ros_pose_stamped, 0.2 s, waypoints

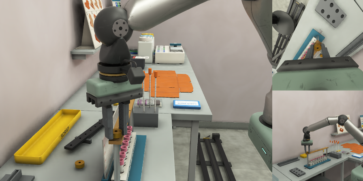R 548 343 175, 0 0 -100, 75 66 0, 25. Camera 451 895 442, 9 -95 -30, -100 -9 0
pose: {position: {x: 0.5483, y: 0.3431, z: 0.1751}, orientation: {x: 0.413, y: 0.911, z: 0.000, w: 0.001}}
gripper: {position: 0.0252}

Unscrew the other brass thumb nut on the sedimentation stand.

pose: {position: {x: 0.5499, y: 0.3432, z: 0.1751}, orientation: {x: 0.194, y: 0.981, z: 0.000, w: 0.001}}
gripper: {position: 0.0000}
